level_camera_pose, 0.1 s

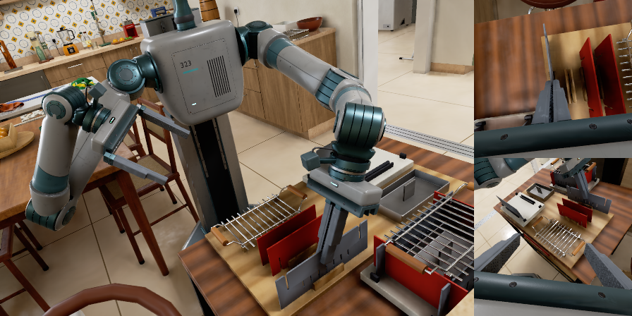R -217 322 658, 77 63 -6, -34 34 -88, 128. L 73 492 454, -33 92 -20, -51 0 86, 3. Camera 1332, -10 48 87, 98 20 0
R446580415577563494466534412128 L518623364467592480449500586003

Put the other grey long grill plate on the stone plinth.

L518611364467592480449500586000
